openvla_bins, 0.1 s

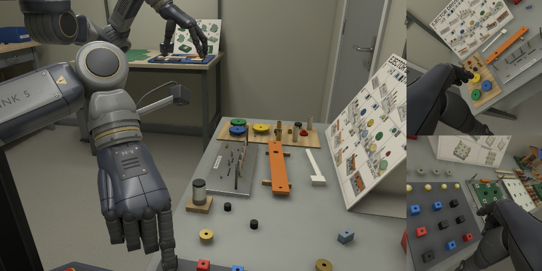R -67 144 407, 2 91 42, 45 36 -81, 72, tips 15 -12 123, 16 105 124, 6 44 74, -10 40 66, -22 39 60. L -59 -243 898, 2 91 42, -96 -10 26, 96, tips 15 12 123, 21 -106 124, 4 -106 125, -13 -107 122, -28 -104 102. Base. Camera 426, -2 -91 -42

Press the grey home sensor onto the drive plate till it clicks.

128 128 128 128 128 128 191 128 128 128 128 128 128 128 128 128 128 128 128 128 128 128 128 128 128 128 128 128 255 128 128 128 128 128 128 128 128 128 128 128 128 128 128 128 136 139 128
